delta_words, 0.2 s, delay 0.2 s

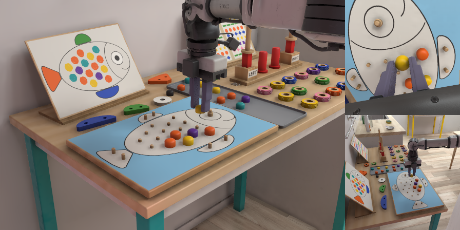R 61 355 885, -1 100 0, 69 1 -73, 23. Base. Camera 1200, 0 40 92, 100 1 0

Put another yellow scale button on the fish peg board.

R left 6 down 1 near 6 tipaway 0 close 23
